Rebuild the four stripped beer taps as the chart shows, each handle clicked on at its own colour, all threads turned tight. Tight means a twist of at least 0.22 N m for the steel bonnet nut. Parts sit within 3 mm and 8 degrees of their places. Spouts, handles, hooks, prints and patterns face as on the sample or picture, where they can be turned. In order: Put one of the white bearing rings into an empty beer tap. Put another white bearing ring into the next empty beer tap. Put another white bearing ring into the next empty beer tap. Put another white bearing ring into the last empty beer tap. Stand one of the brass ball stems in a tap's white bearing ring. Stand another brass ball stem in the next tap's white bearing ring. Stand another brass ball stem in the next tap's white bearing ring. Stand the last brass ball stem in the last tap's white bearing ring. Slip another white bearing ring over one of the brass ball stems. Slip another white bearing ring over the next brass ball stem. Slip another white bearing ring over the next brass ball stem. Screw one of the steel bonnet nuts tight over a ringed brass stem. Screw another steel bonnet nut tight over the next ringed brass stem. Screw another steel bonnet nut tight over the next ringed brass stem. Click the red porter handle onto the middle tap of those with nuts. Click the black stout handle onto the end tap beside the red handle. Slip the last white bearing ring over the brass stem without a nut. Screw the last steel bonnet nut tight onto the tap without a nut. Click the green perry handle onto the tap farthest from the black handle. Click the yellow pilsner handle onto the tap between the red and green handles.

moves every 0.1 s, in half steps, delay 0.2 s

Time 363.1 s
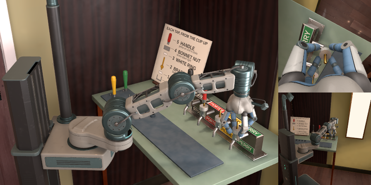C527 R594714586500600500406500465045t500468657i532500657m500532657r469500657e535658570

R500500500500498500500
hold
hold
Rt500504500i496500500m500496500r504500500
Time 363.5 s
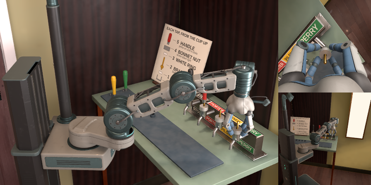C527 R594714586500600500414500448045t500468657i532500657m500532657r469500657e536658571

hold
R500500500i496500500m500496500
Rt500504500i496500500m500496500r504500500
Rt500504500i496500500m500501500r504500500
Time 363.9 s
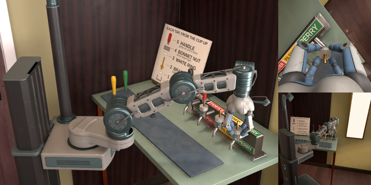C527 R594714586500600500414500449040t500471657i530500657m500530657r471500657e536658571

Rt500502500i500500501m500499500r499500500
Rt500502498i494500497m500493497r506500497
Rt500506497i487500494m500485494r512500495
Rt500509496i483500492m500481492r517500493
Rm500483493
R500498500500508500500
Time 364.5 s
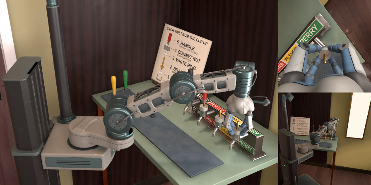C527 R594714586500600500414500449035t500475656i527500657m500528657r474500657e536658571

R500498500500544500500r514500494
R500498500500586500500
R500498500500604500500e481500489
R500500500500608500500
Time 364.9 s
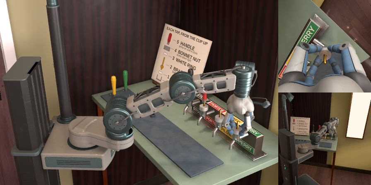C527 R594714586500600500402500480034t500475656i527500657m500528657r474500657e535658570

R498498501500608500500
R500498503500608500500
R500498503499608498500
R500498503499608498500
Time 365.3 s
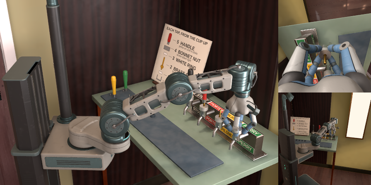C527 R594714586499600500418499557034t500475656i527500657m500528657r474500657e531657568

R500498503500608500500
R501498504500608500500
R501498504500608500500
R501498504500608500500
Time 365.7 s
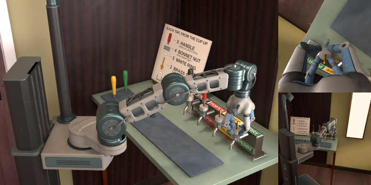C527 R594714586499600500486500599034t500475656i527500657m500528657r474500657e528658568

R501500504499606498500
R502498506499606498500
R504498505502608499500
R504500505502608499500e493502511
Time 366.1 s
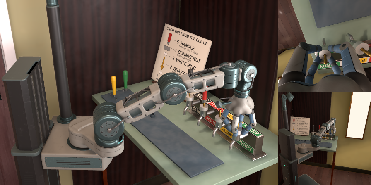C527 R594714586500600500554501584034t500475656i527500657m500527657r474500657e526658569

R504498505499608498500
R504498505500608500500e506542508
R504500505500608500500e507540502
R504500502499606498500e502512499
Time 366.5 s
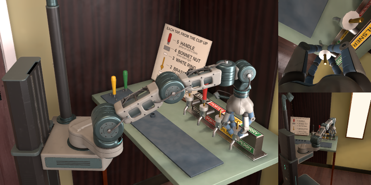C527 R594714586499600500600501508034t500474657i526500657m500527657r474500657e525661572

R504500502499606498500
R504498502502608499500e500494503
R504500502502608499500e501508504
R504500502499608498500e504514499
